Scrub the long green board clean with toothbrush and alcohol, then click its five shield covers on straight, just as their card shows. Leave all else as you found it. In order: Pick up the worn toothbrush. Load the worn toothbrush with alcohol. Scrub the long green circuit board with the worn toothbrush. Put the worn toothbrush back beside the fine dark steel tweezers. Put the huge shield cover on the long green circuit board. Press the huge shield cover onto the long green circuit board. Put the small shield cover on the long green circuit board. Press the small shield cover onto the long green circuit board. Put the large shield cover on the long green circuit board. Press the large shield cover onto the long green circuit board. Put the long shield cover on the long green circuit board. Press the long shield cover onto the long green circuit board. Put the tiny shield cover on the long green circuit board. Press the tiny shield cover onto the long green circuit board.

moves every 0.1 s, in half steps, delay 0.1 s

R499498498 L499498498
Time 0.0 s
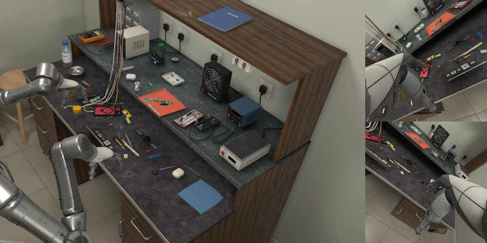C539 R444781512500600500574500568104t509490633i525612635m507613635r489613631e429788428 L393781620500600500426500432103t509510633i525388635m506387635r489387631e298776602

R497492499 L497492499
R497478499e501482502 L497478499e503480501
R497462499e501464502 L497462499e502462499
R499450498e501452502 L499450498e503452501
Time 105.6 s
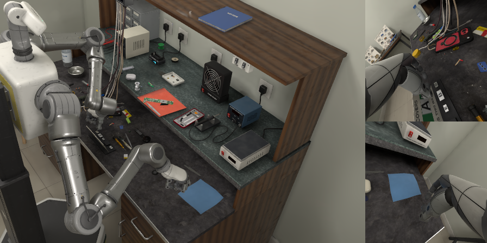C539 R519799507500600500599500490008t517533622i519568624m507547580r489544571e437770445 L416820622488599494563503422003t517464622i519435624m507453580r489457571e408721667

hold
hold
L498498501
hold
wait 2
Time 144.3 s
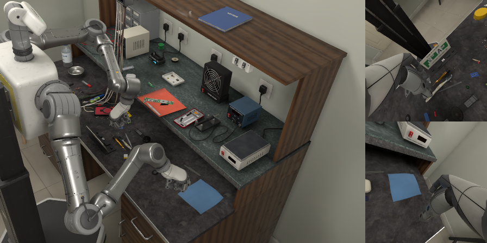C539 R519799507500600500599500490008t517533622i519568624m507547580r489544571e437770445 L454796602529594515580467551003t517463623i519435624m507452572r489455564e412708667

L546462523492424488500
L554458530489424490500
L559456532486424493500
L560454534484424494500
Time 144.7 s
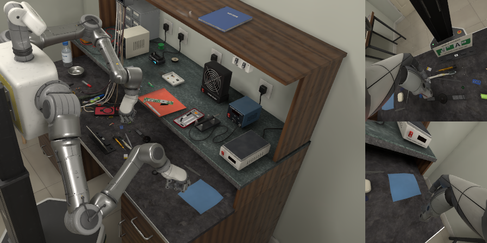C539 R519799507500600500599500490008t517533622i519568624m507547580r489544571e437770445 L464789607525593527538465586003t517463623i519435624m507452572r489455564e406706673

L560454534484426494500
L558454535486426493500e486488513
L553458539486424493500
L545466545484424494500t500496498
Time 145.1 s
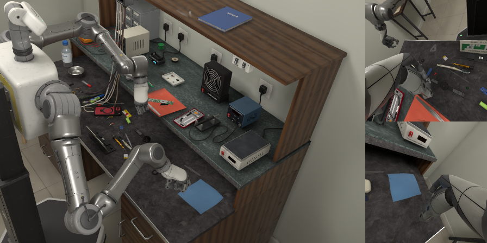C539 R519799507500600500599500490008t517533622i519568624m507547580r489544571e437770445 L476779614513595527485475596003t517463623i519435624m507452572r489455564e402705677

L531480554480426496500
L517490565478428495500
L504502571475428494500
L495508575473428495500
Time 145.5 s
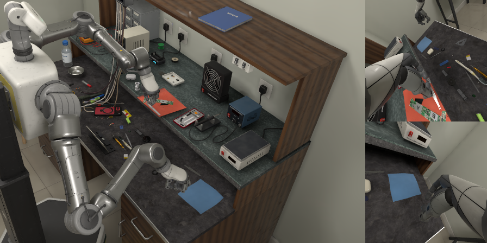C539 R519799507500600500599500490008t517533622i519568624m507547580r489544571e436770445 L484775624502598518437488577003t517463622i519435624m507452572r489455564e394707682

L491512577473428495500t500496499
L491514577474428497500t500496499
L498524576477434498500t500496499
L509542573481446498500t500496499
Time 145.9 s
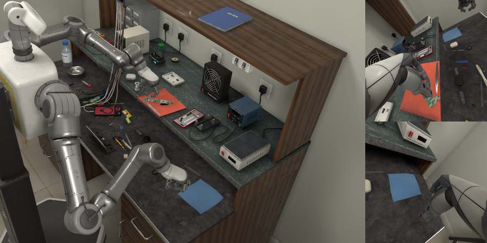C539 R519799507500600500599500490008t517533622i519568624m507547580r489544571e436770445 L483776639501600498406501535003t517463622i519435624m507452572r489455564e380718688

L515550557488466497500t500496499
L512546530495484498500t500496498
L504534509t499496498
L498522501t499496499
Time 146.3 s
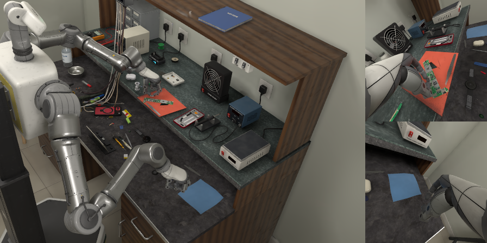C539 R519799507500600500599500490008t517533622i519568624m507547580r489544571e436770445 L486785651503599488400504508003t517463622i519435624m507452572r489455564e375728688

Lt499496499
L497502499t499496499
Lt499496499
Lt499496499
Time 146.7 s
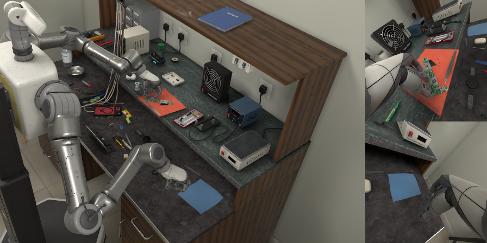C539 R519799507500600500599500490008t517533622i519568624m507547580r489544571e436770445 L486788651504599489400505508003t517463622i519435624m507452572r489455564e375730687

Lt499496499
Lt499496499
Lt499496498
Lt499496498
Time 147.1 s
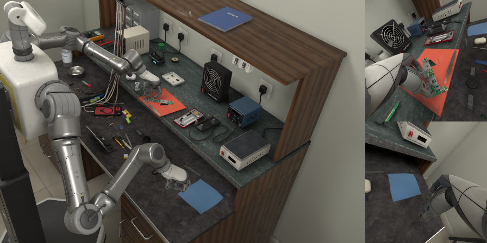C539 R519799507500600500599500490008t517533622i519568624m507547580r489544571e436770445 L486788651504599489400504508003t517463623i519435624m507452572r489455564e375730687

Lt499496499
Lt499496499
L496500500502500499500t499496499
Lt499496499
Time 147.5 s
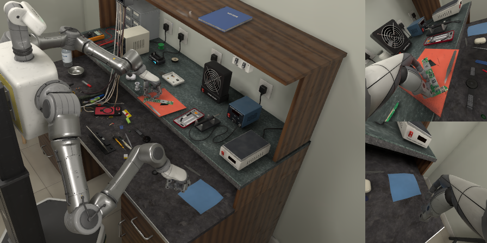C539 R519799507500600500599500490008t517533622i519568624m507547580r489544571e436770445 L486788651504599489400504508003t517463622i519435624m507452572r489455564e375730687

L496502500t499496499
L497502499t499496499
L497502499t499496499
Lt499496498
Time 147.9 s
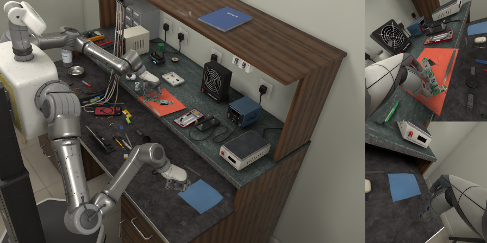C539 R519799507500600500599500490008t517533622i519568624m507547580r489544571e436770445 L486789650504599490400505508003t517463623i519435624m507452572r489455564e375731687

Lt499496498
Lt499496499
Lt499496499
Lt499496499
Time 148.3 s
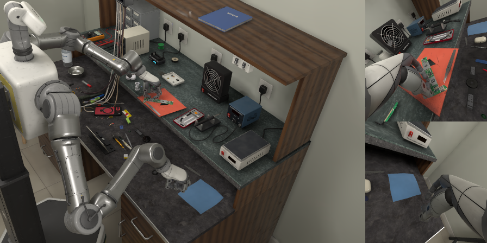C539 R519799507500600500599500490008t517533622i519568624m507547580r489544571e436770445 L486789650504599490400505508003t517463622i519435624m507452572r489455564e375731687

Lt499496499
Lt499496499
Lt499498499i500502499
Lt500500499i500500501
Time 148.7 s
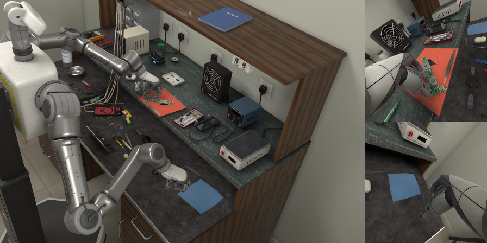C539 R519799507500600500599500490008t517533622i519568624m507547580r489544571e436770445 L486789650504599490400505508003t517463623i519435624m507452572r489455564e375731687

Lt500501500i500499500
hold
Lt500502500i500498499
Lt500502500i500498500
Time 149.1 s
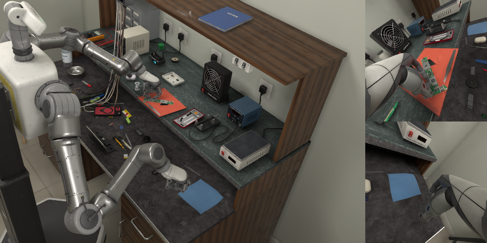C539 R519799507500600500599500490008t517533622i519568624m507547580r489544571e436770445 L486789650504599490400505508003t517463622i519435624m507452572r489455564e375731687

Lt500503500i500498500m500501503r500501503
Lm500501506r500501505
L498496501m499500506r500501505
L498492501m499500504r500500504
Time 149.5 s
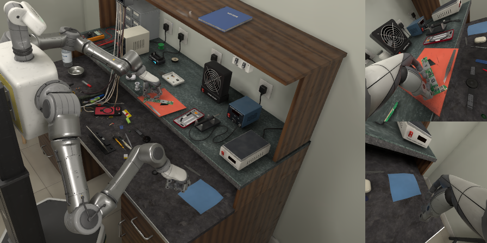C539 R519799507500600500599500490008t517533622i519568624m507547580r489544571e436770445 L486789650504599490400505508007t517466622i519432624m507453575r489456567e375731687

L494488501504500505500m500500502
L487484501512500512500m500500502e519468502
L485486500516500515500r500500501e525462502
L487492501515500513500
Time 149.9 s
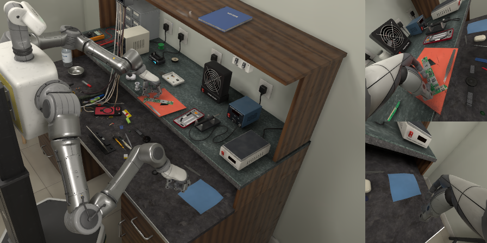C539 R519799507500600500599500490008t517533622i519568624m507547580r489544571e436770445 L485787651500600493400500508008t517466622i519432624m507453579r489456571e377728687

L491498500509500509500
L494496501
hold
hold
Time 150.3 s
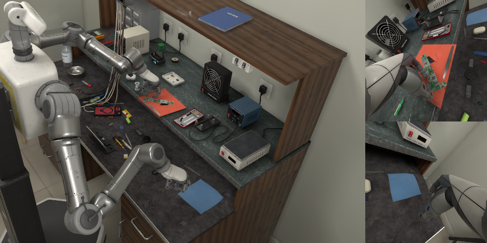C539 R519799507500600500599500490008t517533622i519568624m507547580r489544571e437770445 L483786651493600500401493508008t517466622i519432624m507453580r489456571e380724687

hold
hold
L499504498
L499510498
L497510499
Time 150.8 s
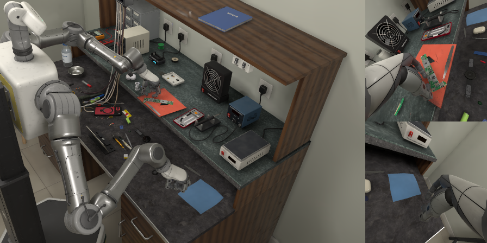C539 R519799507500600500599500490008t517533622i519568624m507547580r489544571e436770445 L483787651493600500401493508008t517466622i519432624m507453580r489456571e380724687

L496506502
L496506502
L498510501i499500500
L498514501
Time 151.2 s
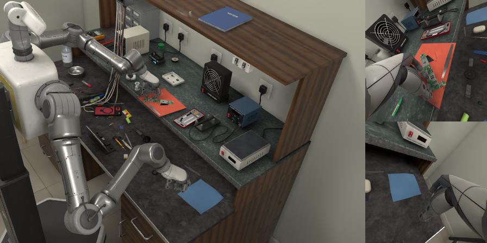C539 R519799507500600500599500490008t517533622i519568624m507547580r489544571e436770445 L483788651493600500401493508007t517466622i519432623m507453580r489456571e380725687

L496516500
L494516501i499498502
Li499497503
L492514502501500502500i499497504
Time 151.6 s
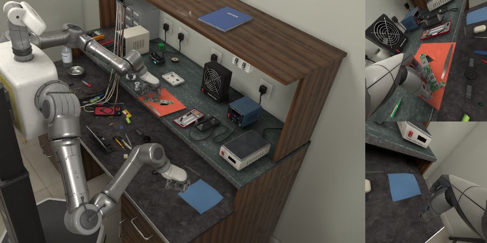C539 R519799507500600500599500490008t517533622i519568624m507547580r489544571e437770445 L484789651494600500401494508006t517466622i519434621m507453580r489456571e380726686

Li498496504
L492504502i498496505
L492494502i498495505
L495494503
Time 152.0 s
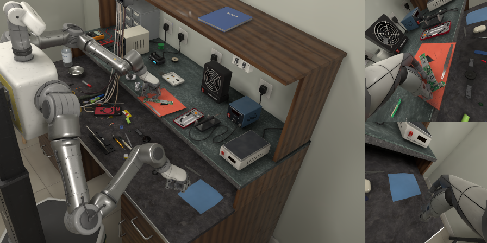C539 R519799507500600500599500490008t517533622i519568624m507547580r489544571e437770445 L484789651494600500401494508007t517466622i518433623m507453580r489456571e380726686

Li499496503
hold
Li499497501
L496498502t500498500i500503500
L498484501t500499500i500503499
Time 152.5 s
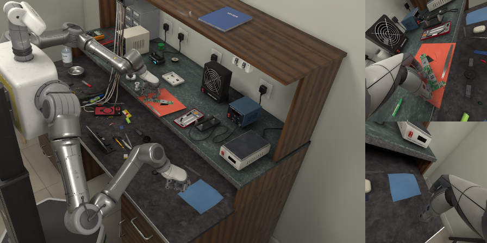C539 R519799507500600500599500490008t517533622i519568624m507547580r489544571e437770445 L483788651493600500401493508008t517466622i518432625m507453580r489456571e380725687

L497464497502504499500t500497499i501507497m500500499r500500499
L494448478507522501500t500496499i501507497m500500496r500500497
L492442455514542502500r500500497
L490456436521560502500t500499501i500499501m500500502r500500501
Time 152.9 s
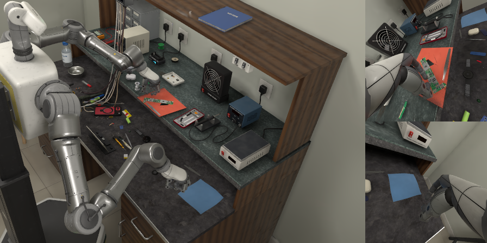C539 R519799507500600500599500490008t517533622i519568624m507547580r489544571e436770445 L483781649493600505402492518001t518463621i519438623m507453577r489456569e380721687

L489474428525572502500m500500502
L487484424526578503500m500500502e547446483
Re506496499 L485486425524578504500m500500502r500500501
L476492429522578505500
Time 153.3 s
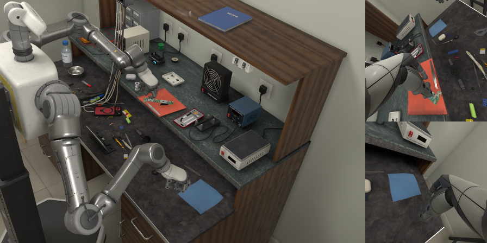C539 R519799507500600500599500490008t517533622i519568624m507547580r489544571e437771445 L481776634500597525423484562001t517463623i519436624m507453579r489456571e388710685

L466502436521578503500
L451516450520578504500m500499500
L439528462516580506500
L430538473513580509500
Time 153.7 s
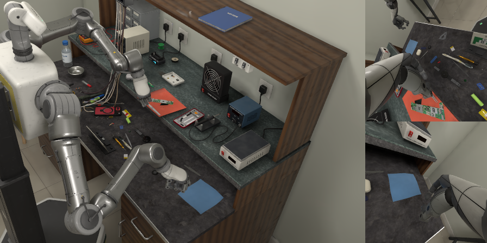C539 R519799507500600500599500490008t517533622i519568624m507547580r489544571e437770444 L474777623515592536469470590001t517463623i519436624m507453580r489456571e395703682

L423546476513580509500
L419548478513580509500
L420548480511580510500
L425544482511580510500
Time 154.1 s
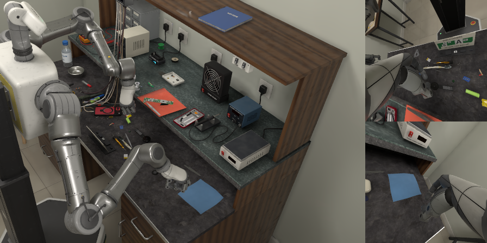C539 R519799507500600500599500490008t517533622i519568624m507547580r489544571e437770444 L460786617530590532524460589002t517463623i519436624m507453580r489456571e396702681

L429542484510580511500e523496483
L437536487508578516500e529496478
L447530491505578520500e534496473
L457526493502578523500e537502470
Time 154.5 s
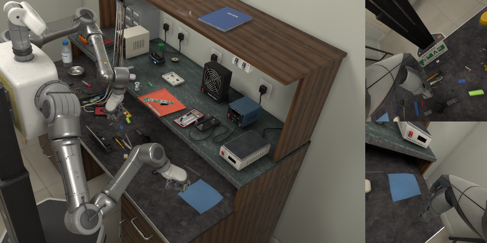C539 R519799507500600500599500490008t517533622i519568624m507547580r489544571e437770444 L447795614537591518571460558002t517463623i519436624m507453580r489456571e399702679

L463524495503578525500
L465522496504578527500
L467520495504578527500
L467520495501576526500
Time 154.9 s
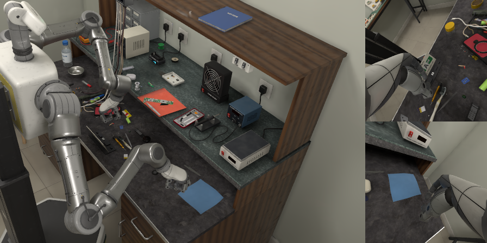C539 R519799507500600500599500490008t517533622i519568624m507547580r489544571e437770444 L439800612525597500596475508002t517463623i519436624m507453580r489456571e407702673

L467522495503576525500e544512451
L467522495503578525500e546508446
L468522493503578525500
L470530492503574525500
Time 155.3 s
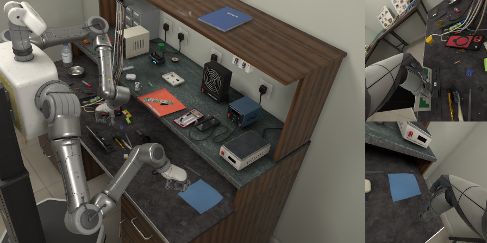C539 R519799507500600500599500490008t517533622i519568624m507547580r489544571e437770444 L431805611505600492588492454002t517463623i519436624m507453580r489456571e415704663

L472544493504568522500
L482560495502544514500
L490568498500520504500
L495556498500506500500
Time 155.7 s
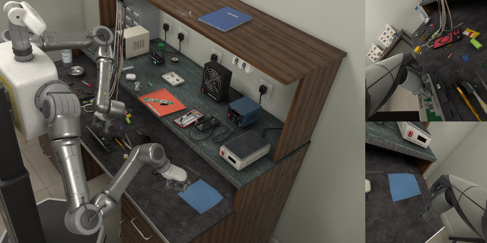C539 R519799507500600500599500490008t517533622i519568624m507547580r489544571e437770445 L427815609488599495564503423002t517463623i519436624m507453580r489456571e422711653

L496536500
L498516501
hold
hold
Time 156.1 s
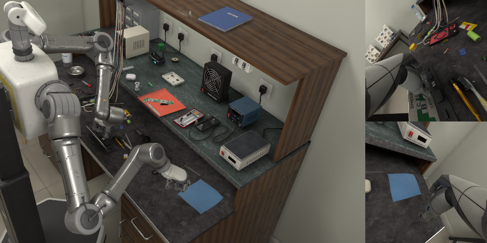C539 R519799507500600500599500490008t517533622i519568624m507547580r489544571e437770445 L426822609488599495562504422002t517463623i519436624m507453580r489456571e422717651

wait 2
L497504499
L497510499
L496518500500502500500
L496524502
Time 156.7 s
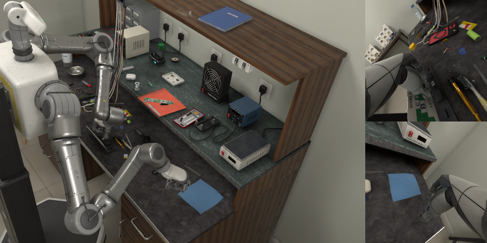C539 R519799507500600500599500490008t517533622i519568624m507547580r489544571e437770445 L426823609488599495563503422002t517463623i519436624m507453580r489456571e421718651

L498524501
L498520501499502498500
L497514499
L496508500
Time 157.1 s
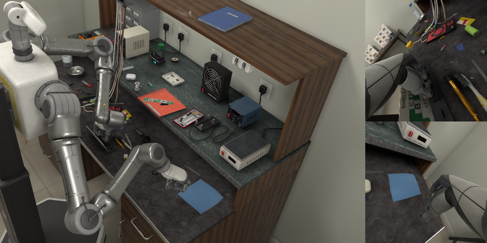C539 R519799507500600500599500490008t517533622i519568624m507547580r489544571e437770445 L426828609488599495561503421002t517463623i519436624m507453580r489456571e421722650

L498504501
hold
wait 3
Lt500496500i500504500
Lt501495500i500505500
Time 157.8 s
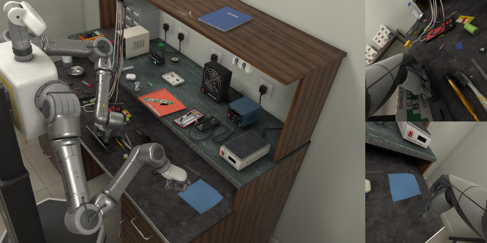C539 R519799507500600500599500490008t517533622i519568624m507547580r489544571e437770445 L426829609489599495561503421001t518462622i519436624m507453580r489456571e421723649

Lt500499499i500501499
Lt500496498i501504497m500500498r500500498
Lm500500496r500500497
Lt500496499r500500497
Lt500496499m500500497r500500497
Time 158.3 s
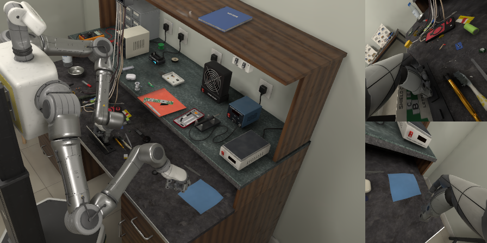C539 R519799507500600500599500490008t517533622i519568624m507547580r489544571e437770445 L426829609489599495561503421000t518461622i519438623m507453578r489456569e421723649

Lt500496499m500500497r500500497
Lt500496499m500500497r500500497
hold
Lt500496499m500500498r500499498
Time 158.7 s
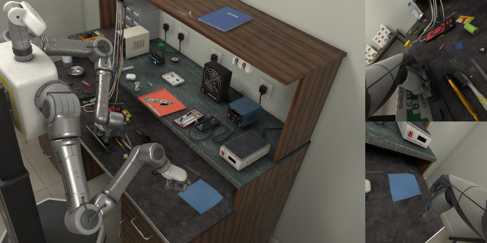C539 R519799507500600500599500490008t517533622i519568624m507547580r489544571e437770445 L426829609489599495561503421000t518461622i519438623m507453573r489456565e421723649

L497496499
L497492499
L498484501
L498472501
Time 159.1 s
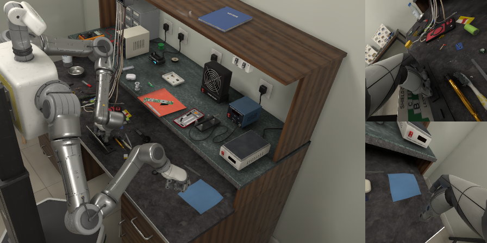C539 R519799507500600500599500490008t517533622i519568624m507547580r489544571e437770445 L426828609489599495561503421000t518460622i519438623m507453572r489455564e421723650

L498456501e508464503
L496438502
L503426501501486497500
L512424503502464490500
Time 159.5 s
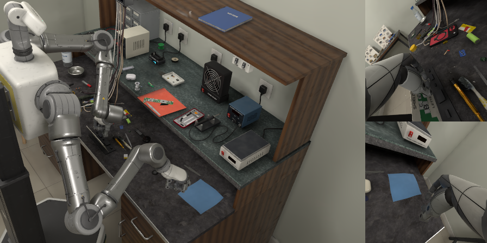C539 R519799507500600500599500490008t517533622i519568624m507547580r489544571e437770444 L426818609489599495562503421000t518460622i519438623m507453572r489455564e422715651

L522436505501442484500
L525456506501430482500
L528470507500426480500
L528474504501426478500e470486540
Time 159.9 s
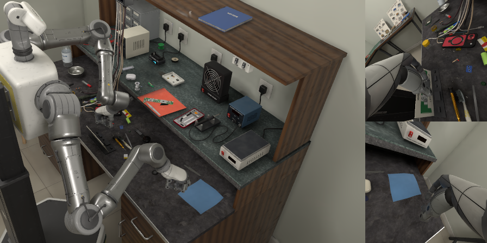C539 R519799507500600500599500490008t517533622i519568624m507547580r489544571e437770444 L432806610503600495588494454000t518460622i519438623m507453572r489455564e418707659

L528474504501424478500e469486538
L529474502501424478500e470484536
L528476504499426478500
L530474504499426478500
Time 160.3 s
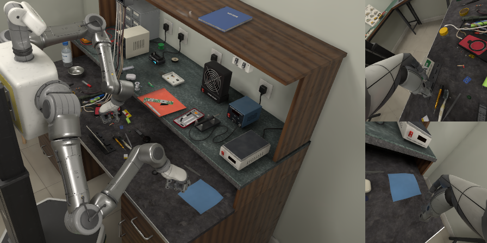C539 R519799507500600500599500490008t517533622i519568624m507547580r489544571e437770444 L439801611521598503598479506000t518460622i519438623m507453572r489455564e412703667

L530474504499426478500
L532474503500426480500
L539472504498424481500e475488523
L550466508495424485500
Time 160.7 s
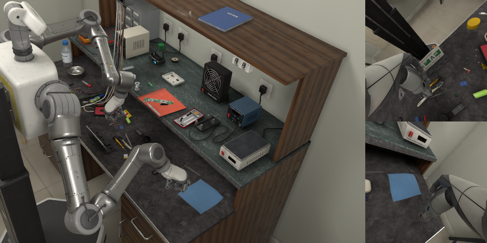C539 R519799507500600500599500490008t517533622i519568624m507547580r489544571e437770444 L447796612529594517577466554000t518460622i519438623m507453572r489455564e405701674

L558462511492424488500
L564458514489424490500
L569456516486424493500
L573454519486424493500
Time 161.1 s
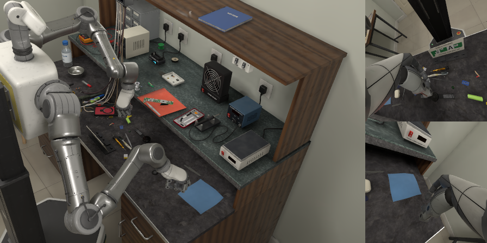C539 R519799507500600500599500490008t517533622i519568624m507547580r489544571e437770444 L459787615524593527534466588000t518460622i519438623m507453572r489455564e401699678

L575454518486424493500e494490507
L575454518486424493500e495490504
L568458524484424494500e494494505
L559466532481424493500e487502510
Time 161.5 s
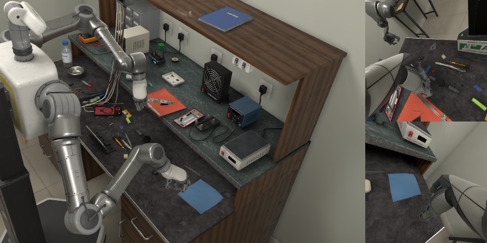C539 R519799507500600500599500490008t517533622i519568624m507547580r489544571e437770444 L475778619511596527481476595000t518460622i519438623m507453572r489455564e400697679

L546478543480424494500
L533490553478426495500
L522502562476426496500
L516508568475426494500
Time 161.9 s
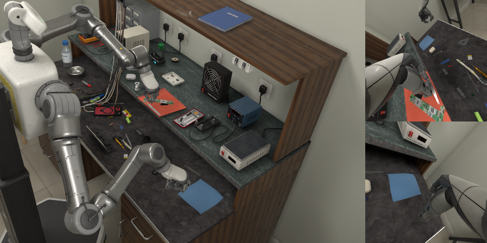C539 R519799507500600500599500490008t517533622i519568624m507547580r489544571e437770444 L484774628501599515433490574000t518460622i519438623m507453572r489455564e395699682

L510512570475428494500
L509514571473428495500
L515524570476434496500
L523542569480446496500
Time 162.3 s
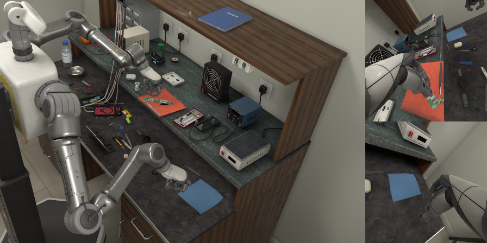C539 R519799507500600500599500490008t517533622i519568624m507547580r489544571e437770444 L487777641501600496405502531000t518460622i519438623m507453572r489455564e384710688

L524552553488464497500
L516548530
L505534511
L499520503
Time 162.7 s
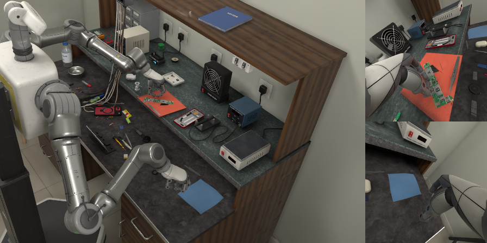C539 R519799507500600500599500490008t517533622i519568624m507547580r489544571e437770444 L492786650503599488401504510000t518460622i519438623m507453572r489455564e382721687

L496510500502498499500
hold
hold
L498498501
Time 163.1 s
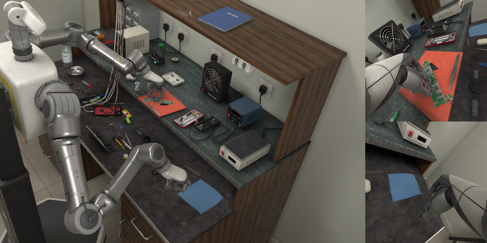C539 R519799507500600500599500490008t517533622i519568624m507547580r489544571e437770444 L491788650504599489400505509000t518460622i519438623m507453572r489455564e382723686

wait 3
L496498500
L496500500
L496502500
L496502500
hold
